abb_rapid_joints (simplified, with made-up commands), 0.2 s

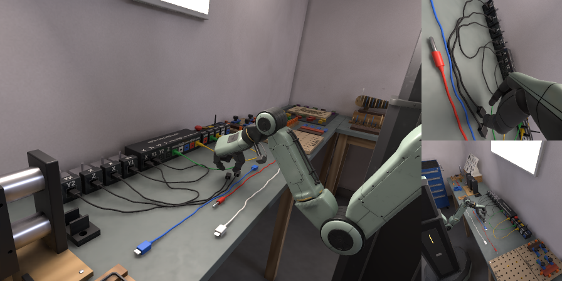R joints 90 15 126 -10 -97 -36, 28 -529 47, -48 -15 -86, 35 -94 -3, 12, tips 19 34 148, 21 78 150, 8 53 89, -14 48 80. Torso joints 468. Base. Camera 753 -140 425, -79 -52 -33, -57 81 9
MoveAbsJ [90.0,14.7,125.9,-10.1,-96.6,-36.4], v10, fine, tool0;
g_MoveTo 12.1;
Set_thumb [19.4,34.1,148.4];
Set_index [20.8,78.0,149.8];
Set_middle [7.9,52.7,89.2];
Set_ring [-13.5,48.5,79.8];
Set_torso [467.9];
Set_base [0.0,0.0,0.0];

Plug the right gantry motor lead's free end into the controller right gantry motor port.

MoveAbsJ [90.5,15.7,123.3,-9.9,-97.5,-38.6], v80, fine, tool0;
g_MoveTo 11.3;
Set_thumb [19.4,34.3,148.6];
Set_index [20.6,77.8,150.0];
Set_middle [7.8,53.0,89.3];
Set_ring [-13.5,48.5,78.8];
